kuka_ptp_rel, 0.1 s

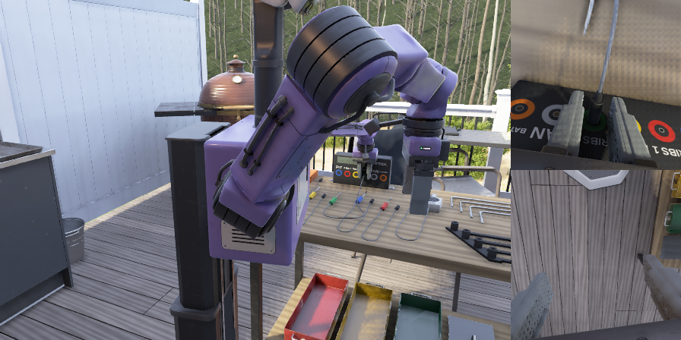R joints 151 33 62 119 -13 -94 96, 350 -79 299, 0 0 -100, 0 100 0, 94. L joints 119 101 57 61 -75 -88 68, 300 810 61, 4 21 -98, -98 19 0, 27. Torso joints 768. Base. Camera 220 -807 563, -23 93 -29, 97 24 -1

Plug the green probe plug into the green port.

L: PTP_REL {A1 -0.03, A2 -0.05, A3 -0.09, A4 0.06, A5 0.03, A6 0.08, A7 0.08}
